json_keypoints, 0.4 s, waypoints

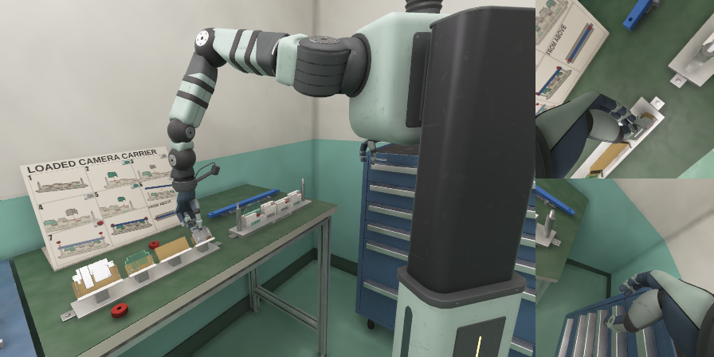R 447 -152 181, 0 0 -100, 100 0 0, 46, tips 13 10 105, 20 69 105, 5 68 105, -8 34 56. L 258 496 72, -46 -33 -82, -67 -47 57, 1, tips 13 -32 104, 20 -46 105, 6 -46 105, -8 -34 52. Base. Camera -467 443 391, 95 -20 -25, -22 -98 -4
{"right": {"points": [447.1, -151.5, 301.4, 414.0, -151.8, 181.5, 479.7, -151.8, 181.3], "thumb": [12.7, 10.1, 104.6], "index": [19.7, 68.5, 105.3], "middle": [5.1, 68.3, 105.3], "ring": [-8.3, 33.8, 56.0]}, "left": {"points": [313.1, 535.4, 171.2, 250.6, 491.0, 78.3, 264.8, 501.0, 66.3], "thumb": [12.7, -32.4, 104.2], "index": [19.8, -45.9, 105.5], "middle": [5.6, -46.3, 105.1], "ring": [-8.3, -33.7, 52.4]}, "base": [0.0, 0.0, 0.000]}

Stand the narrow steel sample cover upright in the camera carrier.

{"right": {"points": [447.0, -151.7, 301.4, 414.0, -151.8, 181.4, 479.7, -151.8, 181.4], "thumb": [12.8, 9.6, 104.6], "index": [19.7, 68.8, 105.3], "ring": [-8.3, 33.6, 55.5]}, "left": {"points": [314.0, 537.3, 179.2, 251.8, 493.2, 86.0, 265.3, 502.7, 74.7], "thumb": [12.7, -38.1, 103.1], "index": [18.8, -41.6, 104.2], "middle": [5.4, -43.5, 104.0], "ring": [-8.3, -33.7, 50.4]}}
